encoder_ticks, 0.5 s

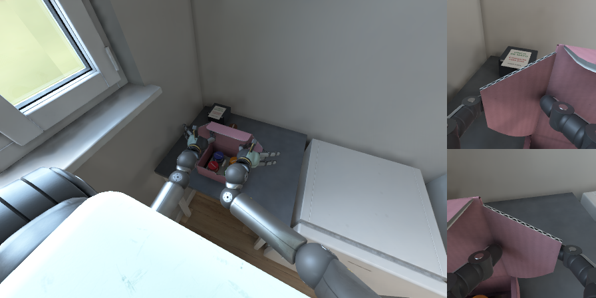R joints 30 -8 -79 71 69 -49 106, 615 115 172, 92 -3 -40, -3 -100 0, 45, tips 0 -30 145, 23 102 129, 0 33 147, -23 102 129. L joints -13 6 6 107 7 -22 97, 603 369 171, 93 22 -28, 23 -97 0, 44, tips 0 29 145, 23 -103 129, 0 -33 147, -23 -103 129. Torso joints 914. Base. Head 26 52. Camera 122 35 783, 55 27 -79, 44 -90 0
2386,1958,1146,2852,2831,1493,3253,45,0,-30,145,23,102,129,0,33,147,-23,102,129,1905,2119,2120,3267,2122,1792,3150,44,0,29,145,23,-103,129,0,-33,147,-23,-103,129,914,0,0,2048,2344,2641

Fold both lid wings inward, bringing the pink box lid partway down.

2370,1966,1118,2894,2831,1500,3234,30,0,-21,145,23,102,129,0,36,147,-23,102,129,1854,2144,2122,3308,2055,1808,3186,25,0,20,145,23,-103,129,0,-33,146,-23,-103,129,914,0,0,2048,2343,2640
